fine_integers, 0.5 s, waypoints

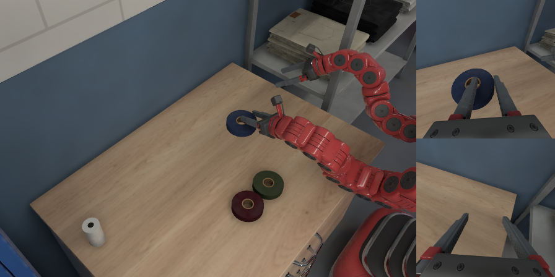R 746 -21 121, 77 30 -57, 36 -93 0, 80. L 689 254 154, 86 -23 -46, -26 -96 0, 37. Camera 201 991 1009, 45 -50 -74, -74 -67 0
74650,-2055,12099,-25970,-4808,-13581,8000,68851,25360,15393,25471,-3427,15560,3734

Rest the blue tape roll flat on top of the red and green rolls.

74643,-2004,12111,-25974,-4802,-13585,8000,57678,33036,14799,25422,-3736,15395,2876
